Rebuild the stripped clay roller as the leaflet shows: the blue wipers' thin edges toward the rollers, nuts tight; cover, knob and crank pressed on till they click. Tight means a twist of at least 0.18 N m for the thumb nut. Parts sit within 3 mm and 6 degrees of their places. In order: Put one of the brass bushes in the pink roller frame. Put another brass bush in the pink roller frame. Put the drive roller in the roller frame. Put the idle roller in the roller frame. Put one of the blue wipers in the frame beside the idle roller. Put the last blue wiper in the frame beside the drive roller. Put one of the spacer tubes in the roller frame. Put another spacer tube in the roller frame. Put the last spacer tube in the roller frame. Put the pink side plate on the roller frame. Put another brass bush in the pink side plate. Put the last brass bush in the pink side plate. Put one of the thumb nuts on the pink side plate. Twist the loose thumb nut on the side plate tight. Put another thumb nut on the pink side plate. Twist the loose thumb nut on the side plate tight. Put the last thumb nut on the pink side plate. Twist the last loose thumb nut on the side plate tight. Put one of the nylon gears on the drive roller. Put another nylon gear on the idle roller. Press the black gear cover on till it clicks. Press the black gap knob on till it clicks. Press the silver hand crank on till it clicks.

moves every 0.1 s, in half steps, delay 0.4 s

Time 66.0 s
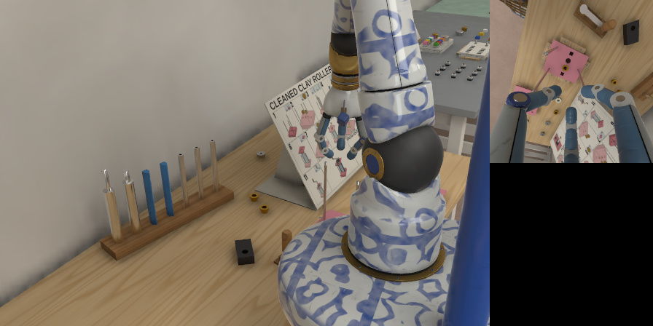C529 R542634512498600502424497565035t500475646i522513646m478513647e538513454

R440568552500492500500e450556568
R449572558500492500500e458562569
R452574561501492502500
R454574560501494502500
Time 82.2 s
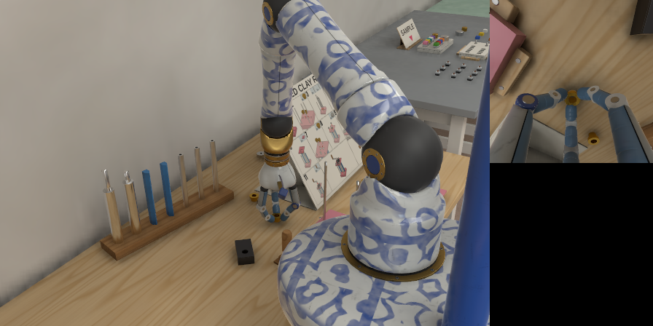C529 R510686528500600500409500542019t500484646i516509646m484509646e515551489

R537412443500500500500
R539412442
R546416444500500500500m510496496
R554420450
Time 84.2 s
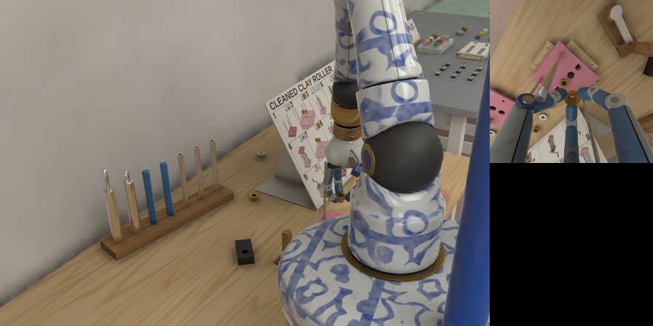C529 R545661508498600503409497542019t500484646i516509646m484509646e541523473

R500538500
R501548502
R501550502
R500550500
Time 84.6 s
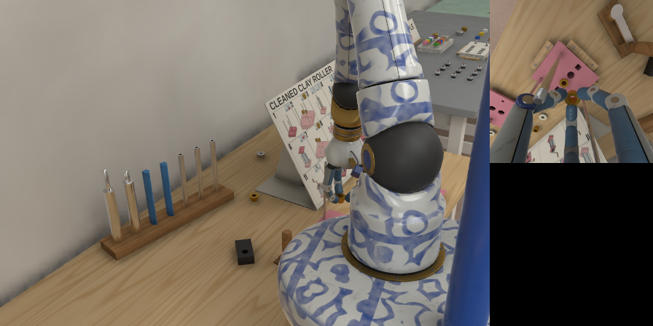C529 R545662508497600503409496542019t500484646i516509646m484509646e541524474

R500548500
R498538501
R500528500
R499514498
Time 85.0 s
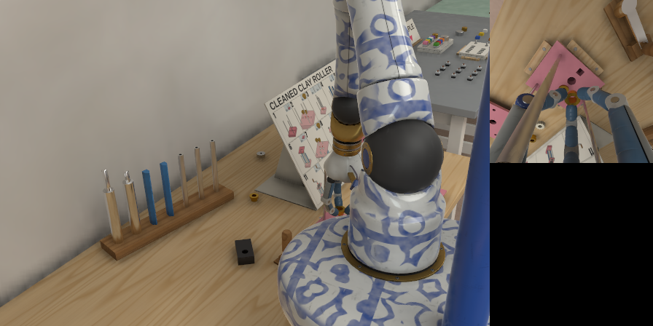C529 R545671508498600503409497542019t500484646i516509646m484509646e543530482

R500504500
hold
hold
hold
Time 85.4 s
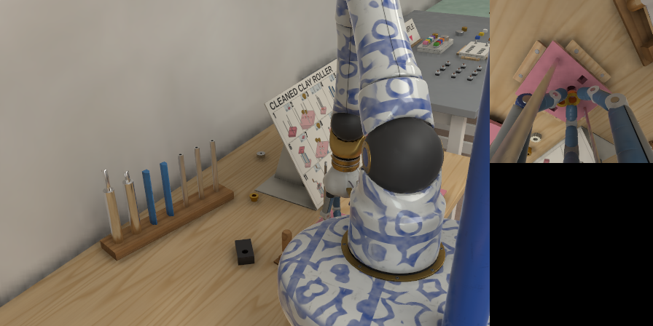C529 R545680508498600503409497542019t500484646i516509646m484509646e546537489

R502500499i489495495m511495495
R501502498
R499506498
R500508500
R500510500
R500510500
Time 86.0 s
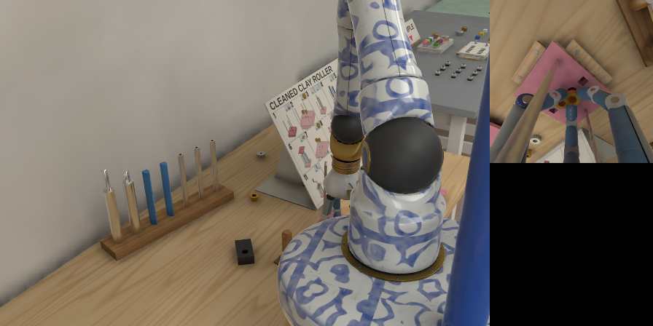C529 R545681508498600503409496542019t500484646i516510646m484509646e546538489

hold
R500500500
Ri490493495
hold
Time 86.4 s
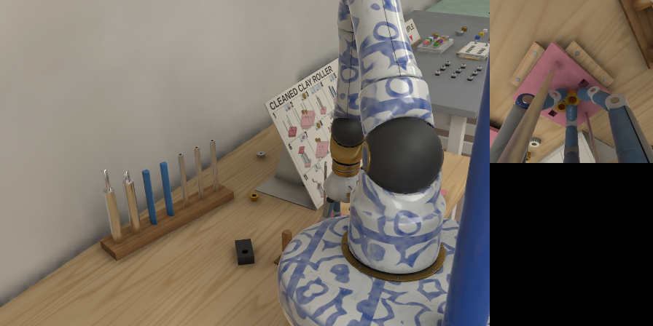C529 R545683507498600503409496542019t500484646i515510646m485510646e547539490

hold
hold
hold
Rt500505498i492495496m508496496
Rt500502499i497498499m503498499
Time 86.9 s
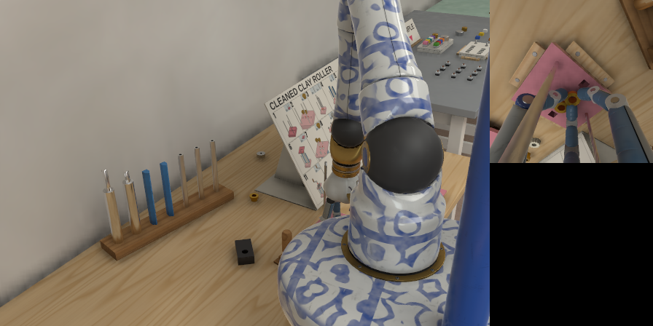C529 R545683507498600503409497542019t500485646i516510646m485510646e547540490

Rt500499500i501500500m499500500
Rt500498500i501501500m499501500
Rt500498500i501501500m498501500
R501500502t500497500i501501500m498501500
hold
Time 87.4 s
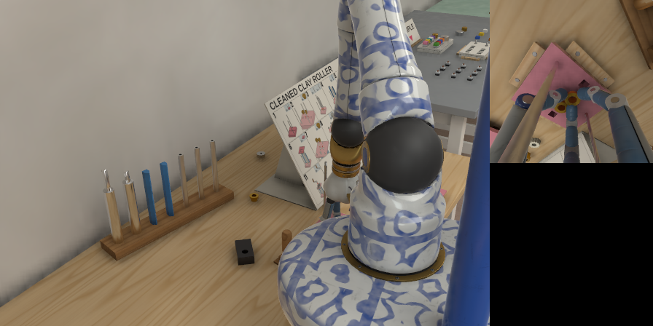C529 R545683507498600503409496542019t500484646i516510646m484510646e547540490

Ri501500499
Ri500500499m498500500
hold
Ri499500500m498500500
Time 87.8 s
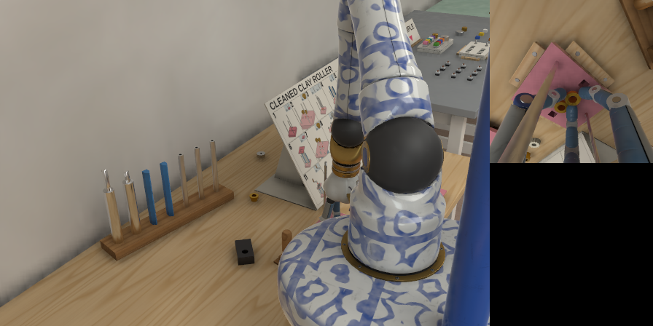C529 R545683507498600503409496542023t500482646i518511647m483511646e547540490

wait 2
R500478500
R499456498
R499446496t500498500i501500500m501500500
R500444500
R500444500t500498501i501500501
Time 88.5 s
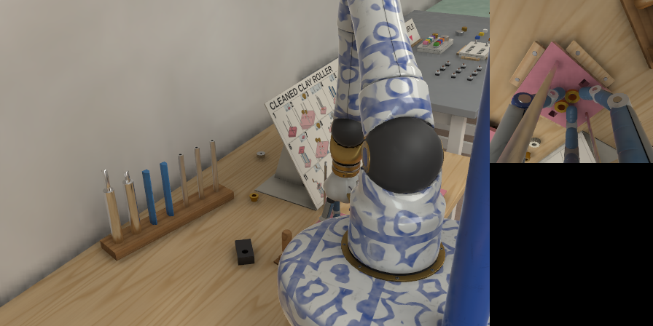C529 R545682508498600503409496542026t500481646i518511646m481512646e547540490

R502444499
R502442499m500499501
R500444500
R500444500
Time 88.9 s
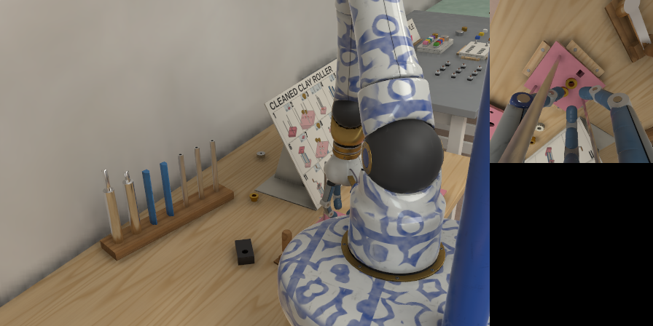C529 R545670507497600504409496542027t500479646i518511646m481512646e544530482

R500444500
R500444500
R500444500
R498446501
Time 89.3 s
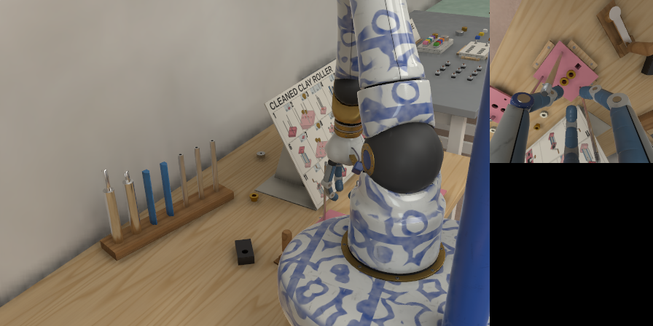C529 R545657507497600504409496542028t500478647i519511647m481511647e541522471

R490450501t500498500i502501500m498501500
R463462501498502499500t500497500i503501500m497502500
R433476500t500498500i502501500m498501500
R410484500t500497500i503501500m497502500
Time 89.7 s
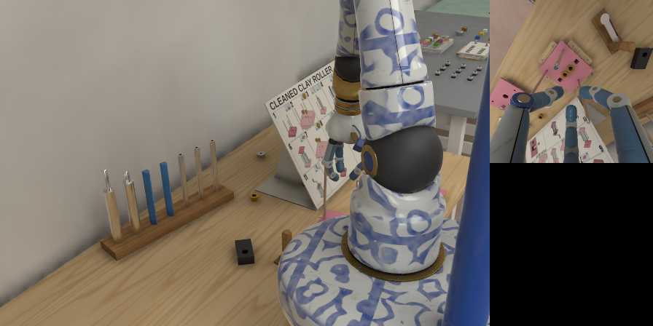C529 R545645507497600504409496542027t500478647i519511647m481511647e541515460

R398488500498502501500
R393490499
R391490500498502501500
R393490499e453510498
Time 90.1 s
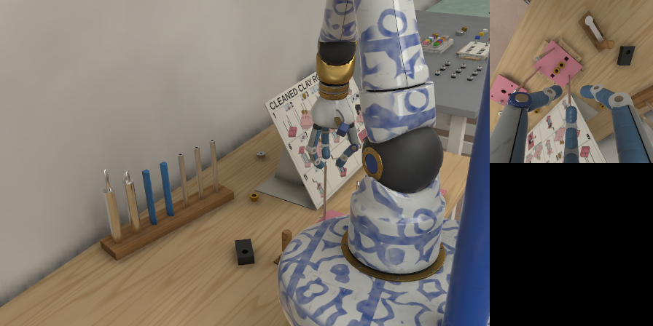C529 R534637508498600503410497543032t500476647i521512647m479512647e539512453

R393490499500502500500
R393490499500502500500
R393488499
R393488499499502502500
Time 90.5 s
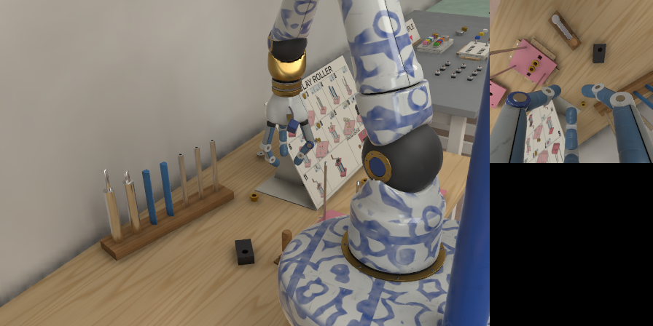C529 R511635508499600502410498544036t500474647i523513647m477513647e530514452

R393490499
R394490501498502501500
R392490502
R392490502501502502500
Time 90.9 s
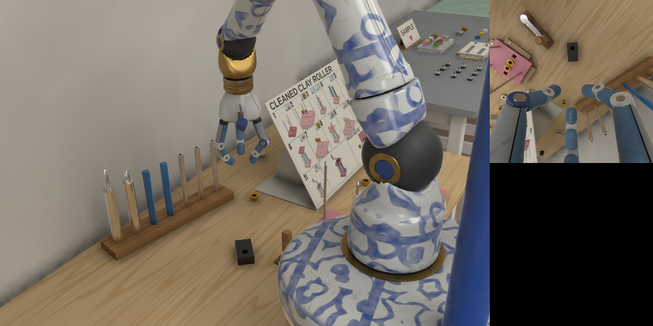C529 R487632508499600502411499546037t500474647i523513647m477513647e520517451

R393488499501502502500
R393488499500502500500
R392490502498502501500
R394490501499502502500
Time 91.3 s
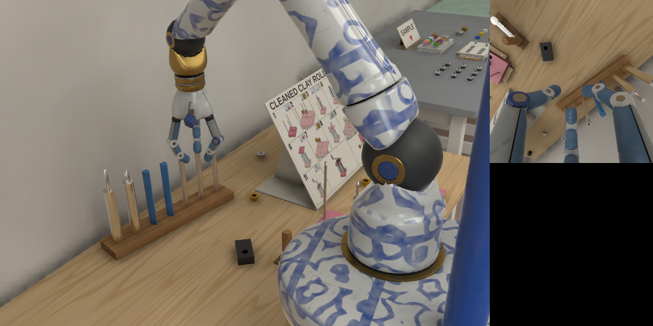C529 R463630508500600501412500547037t500474647i523513647m477513647e508523453

R394492501501502502500
R398500502501502502500
R407512503501502502500
R436526503501502502500
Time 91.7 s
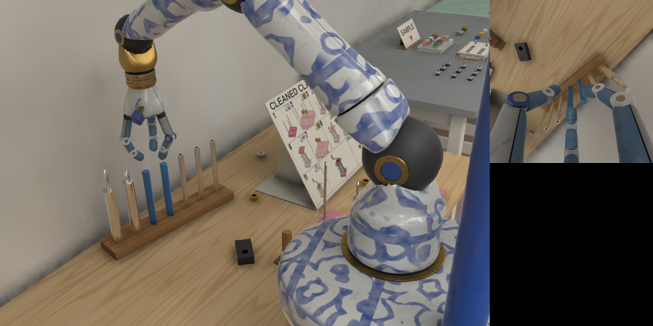C529 R439628508501600500413501549037t500474647i523513647m477513647e496533455

R467536502
R488524502
hold
hold
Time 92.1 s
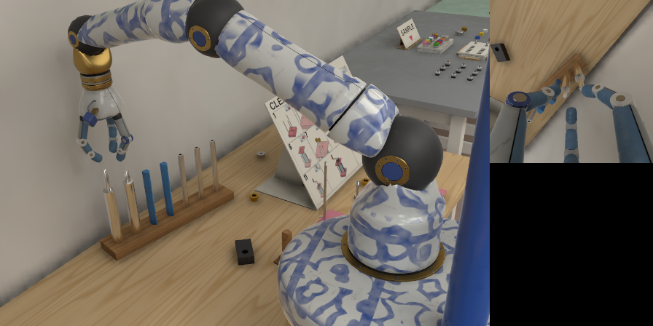C529 R418629507501600500413501550037t500474647i523513647m477513647e484551459

hold
R497518503
R495536506
R495548506
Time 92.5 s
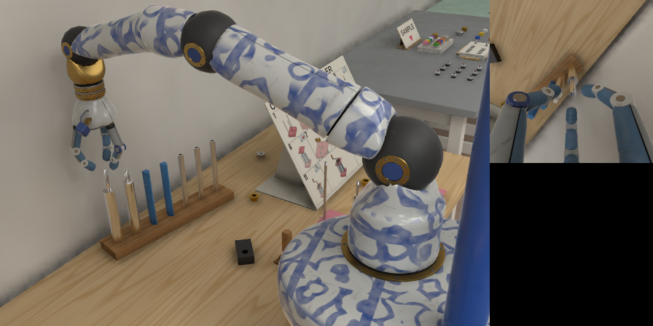C529 R415633508500600500413500550037t500474647i523513647m477513647e481557461

R499552502
R500552500
R500550500
R500538500
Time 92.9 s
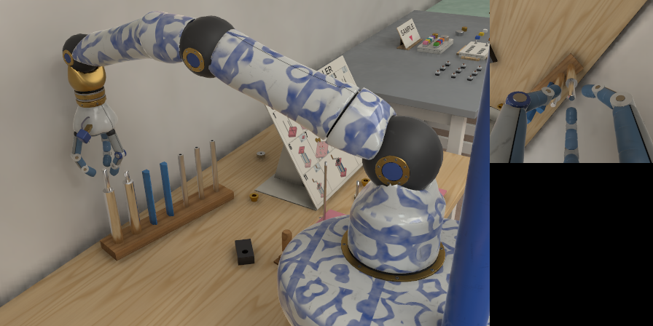C529 R415638508500600500413500550037t500474647i523513647m477513647e480559461

R500526500
R500512500
hold
hold
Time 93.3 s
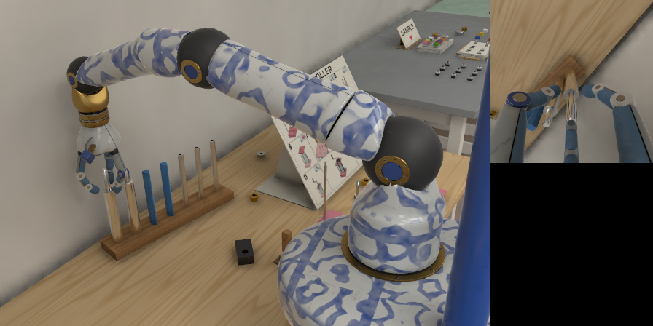C529 R415649508500600500413500550037t500474647i523513647m477513647e479564462

Rt500504500i497498500m503498500
Rt500506500i495497500m505497500
Rt500506500
Rt500506500i495497500m505497500
Rt500506500i495497500m505497500
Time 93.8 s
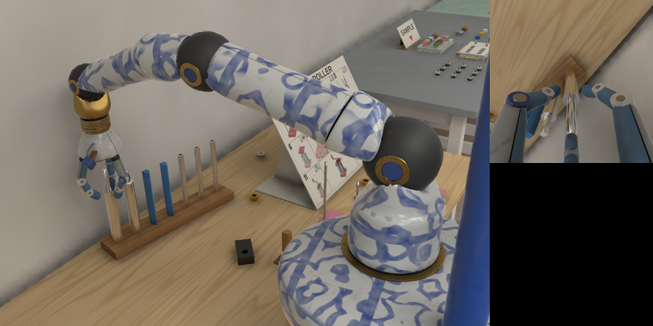C529 R415652508500600500413500550037t500474647i523513647m477513647e478566463

Rt500506500i495497500m505497500
Rt500504498i495497497m506497497
Rt500512494i485491491m516491491
Rt500519488i476486483m524486483
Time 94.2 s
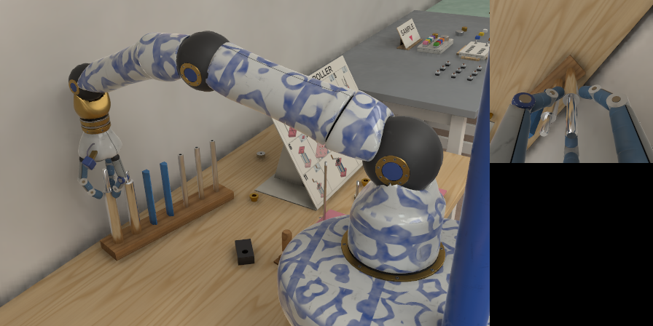C529 R415652508500600500413500550025t500480647i518510647m482511647e478566463

Rt500522487i473485481m527484481
Rt500521488i474485482m526484482
hold
hold
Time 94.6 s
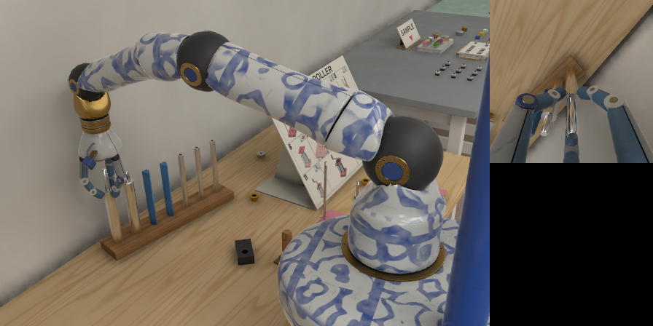C529 R415652508500600500413500550020t500483647i516509647m484509647e478566463

Ri474486483
hold
R500496500
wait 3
R502482499
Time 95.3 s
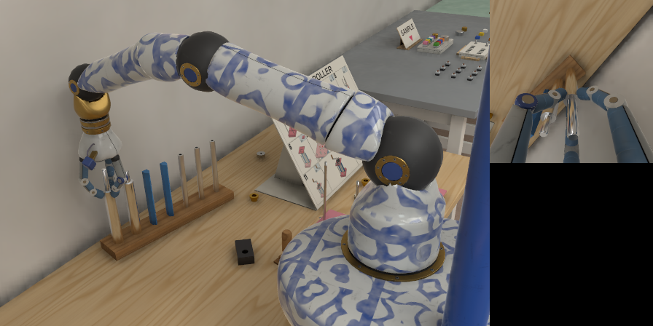C529 R415652508500600500413500550018t500484646i515509646m485509646e478566463

R504464499
R512450490
R523446480
R547454461
R568466442
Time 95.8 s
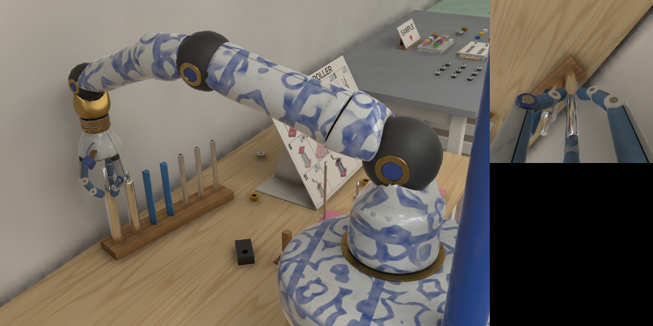C529 R415650508500600500413500550018t500484646i515509646m485509646e479565462

R580476434e544402447
R582484433e545418449
R583488435
R586486440
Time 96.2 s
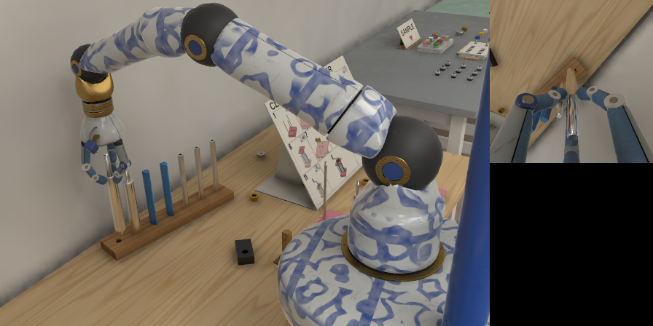C529 R420640504500600501413499550018t500484646i515509646m485509646e483551458

R592486451
R598486464
R601484482
R604484498
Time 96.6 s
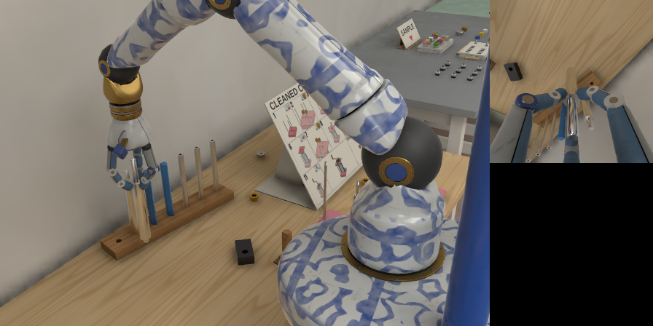C529 R438637490499600501414499550018t500484646i515509646m485509646e494531447

R603486515
R601486528
R597484535
R597484537
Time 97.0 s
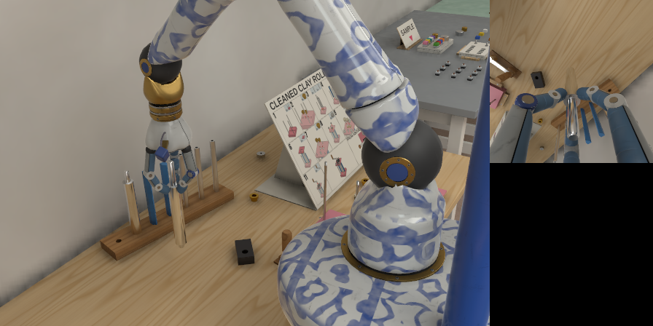C529 R459634482499600500414499550018t500484646i515509646m485509646e508519441

R598486539
R598486539
R598486539501500498500
R598484539
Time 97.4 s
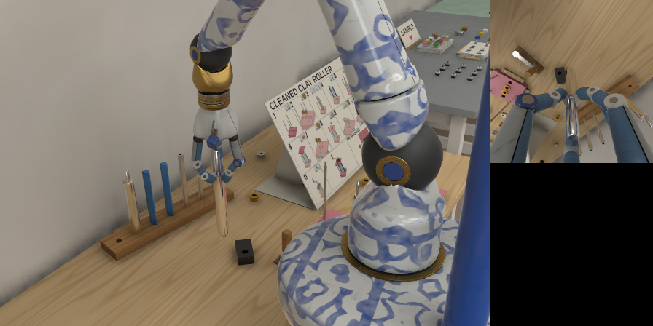C529 R481631487499600500414499550018t500484646i515509646m485509646e521513441

R598484539
R596486542
R596488542t500520489m525483481
R596492540
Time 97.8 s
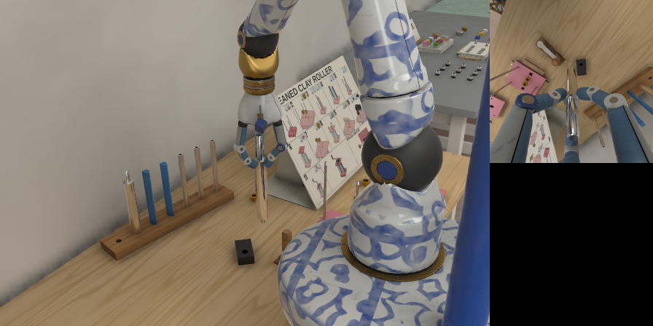C529 R502628495499600500414499550018t500484646i515509646m485509646e531510441

R593510538
R586534536
R563558527
R541574517
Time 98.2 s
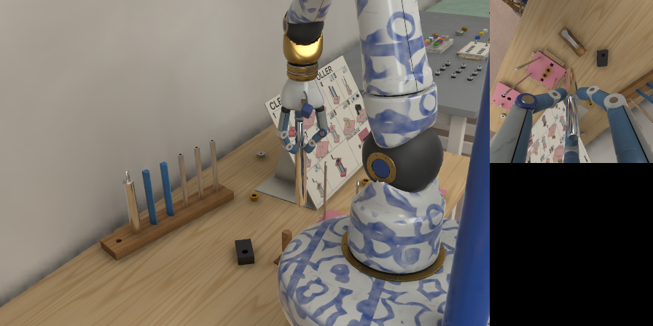C529 R524625503499600500414499550018t500484646i515509646m485509646e537509442

R519566509
R507548504
R502526499
hold
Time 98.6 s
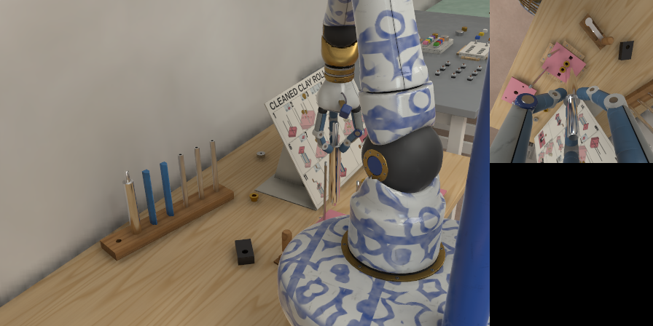C529 R542632510499600499414500550018t500484646i515509646m485509646e537512452

R500498500
hold
hold
hold
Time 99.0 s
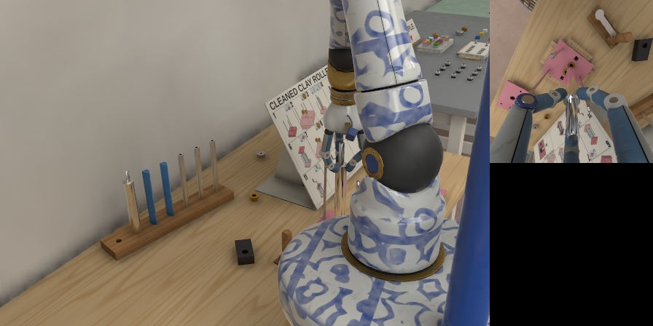C529 R544644511500600500414500550018t500484646i515509646m485509646e535517461

R500500500
hold
hold
hold
R499506490501500502500
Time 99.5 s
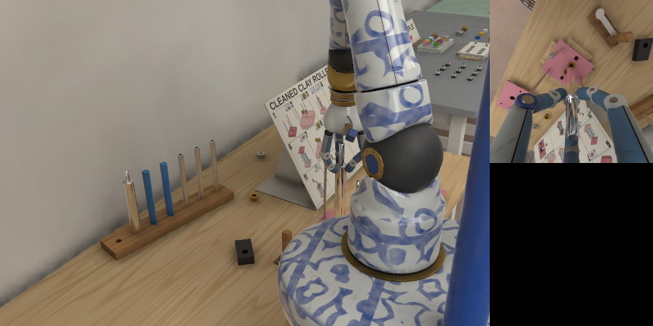C529 R544644511500600500414500550018t500484646i515509646m485509646e535517461

R499512482
R500508485501500502500
hold
hold
hold
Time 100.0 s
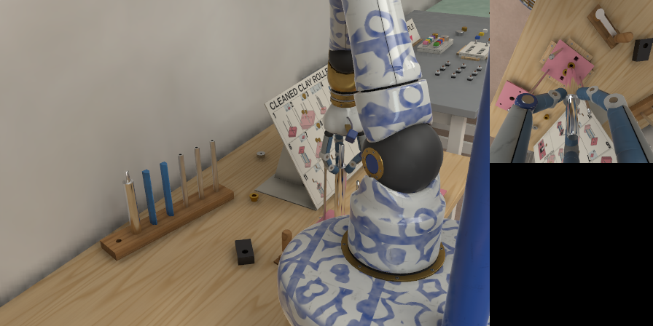C529 R544645510500600500413500550018t500484646i515509646m485509646e535517461

hold
R502500499
R502504499
R500506500
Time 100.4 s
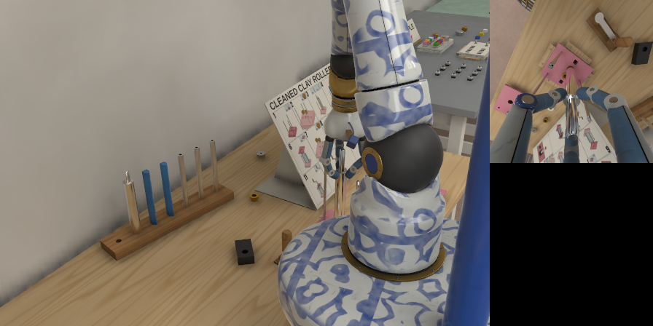C529 R544646508499600500413499550018t500484646i515509646m485509646e536517461

R500508500
R500508500
R500508500
R500508500
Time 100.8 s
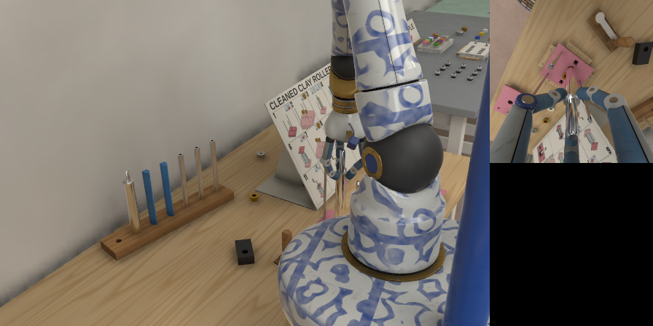C529 R544647508499600500413499550018t500484646i515509646m485509646e536517462

R500508500
R500506500
R500504500
hold
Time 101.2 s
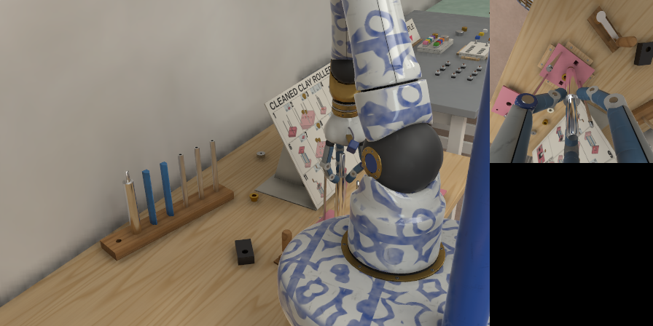C529 R544649508499600500414499550018t500484646i515509646m485509646e536518463

hold
R500498500
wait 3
R500500500t500512494i483491491m516490491
Rt500502499i497498499m503498499
